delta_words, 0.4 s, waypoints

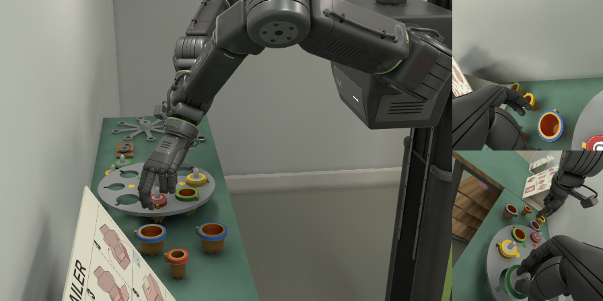R -80 506 1254, 0 100 0, -22 0 -98, 4, tips 13 30 104, 20 46 106, 5 47 105, -8 35 48, -18 34 44. L -121 523 1005, 0 100 0, 53 0 85, 59, tips 13 -3 105, 20 -75 106, 5 -75 105, -8 -33 55, -18 -33 50. Base. Camera 1419, 0 39 92, 100 -1 0

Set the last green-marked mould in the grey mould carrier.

R right 2 down 9 near 102 tipaway 0 close 4t501509497i499495498m500495497r500500500l500501500 L left 41 near 108 ccw 2 close 1t500500500i500500500m500500500r500500500l500500499 B500500500
